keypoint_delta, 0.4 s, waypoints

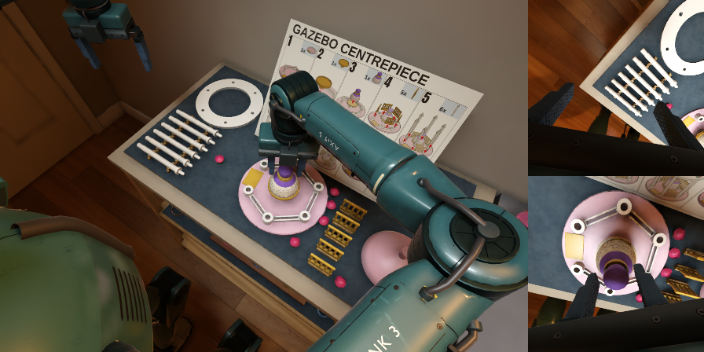R 48 525 343, 0 100 0, 100 0 -9, 48. L -316 418 553, 1 100 0, 100 -1 -8, 110. Base. Camera 647, 0 85 53, 100 0 0

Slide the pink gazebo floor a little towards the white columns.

R484474500504501503494501496 L500500500 B500500500
